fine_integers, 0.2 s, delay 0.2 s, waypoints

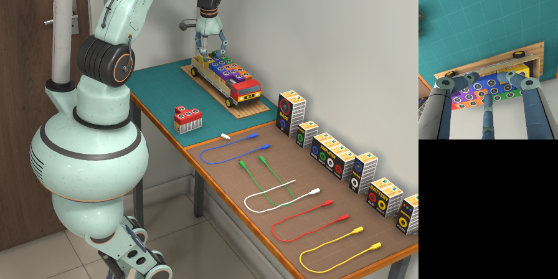R 445 238 143, 4 0 -100, 73 68 3, 44, tips 0 -27 146, 24 14 146, -31 18 147. Base. Camera -560 -1417 1104, 44 70 -56, 86 -50 4
44516,23823,14254,12437,28488,252,4379,0,-2687,14645,2373,1361,14620,-3067,1779,14681,0,0,0

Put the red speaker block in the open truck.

38978,14319,15254,18666,25079,304,4267,0,-2692,14641,2375,1328,14630,-3052,1772,14652,-27,15,1
